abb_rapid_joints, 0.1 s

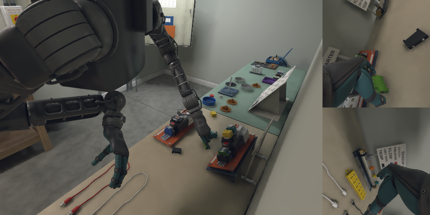R joints -60 12 -50 132 -85 -105 52, 34 -193 214, -34 -61 -72, 89 -45 -4, 96, tips 15 -12 123, 21 106 124, 4 106 125, -13 107 122. L joints 1 62 -59 106 -2 -15 9, 346 250 35, 38 16 -91, -39 92 0, 49, tips 15 -3 124, 15 -91 125, 6 -43 74, -10 -40 66. Torso joints 597. Base. Camera 284 -536 687, -19 84 -51, 97 24 2
T_ROB_R: MoveAbsJ [-59.6,12.5,-50.5,132.2,-85.4,-105.2,52.0], vmax, fine, tool0;
T_ROB_R: g_MoveTo 96.0;
T_ROB_R: Set_thumb [15.0,-12.1,123.0];
T_ROB_R: Set_index [21.1,105.7,124.2];
T_ROB_R: Set_middle [4.0,106.4,125.3];
T_ROB_R: Set_ring [-12.5,106.7,121.6];
T_ROB_L: MoveAbsJ [1.4,61.6,-59.1,106.0,-1.8,-14.6,8.7], vmax, fine, tool0;
T_ROB_L: g_MoveTo 48.7;
T_ROB_L: Set_thumb [14.7,-3.2,124.1];
T_ROB_L: Set_index [14.9,-90.7,125.4];
T_ROB_L: Set_middle [6.5,-43.3,74.2];
T_ROB_L: Set_ring [-9.9,-40.0,66.0];
Set_torso [597.4];
Set_base [0.0,0.0,0.0];

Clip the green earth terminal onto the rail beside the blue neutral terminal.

T_ROB_R: Set_thumb [14.9,-12.0,123.1];
T_ROB_R: Set_index [21.1,105.6,124.3];
T_ROB_R: Set_ring [-12.6,106.7,121.6];
T_ROB_L: MoveAbsJ [1.5,60.9,-59.3,105.1,-1.9,-14.4,8.5], vmax, fine, tool0;
T_ROB_L: Set_thumb [14.8,-2.8,124.1];
T_ROB_L: Set_index [14.8,-90.5,125.5];
T_ROB_L: Set_middle [6.5,-43.3,74.3];
T_ROB_L: Set_ring [-9.9,-40.1,65.4];
Set_base [0.1,0.0,0.0];
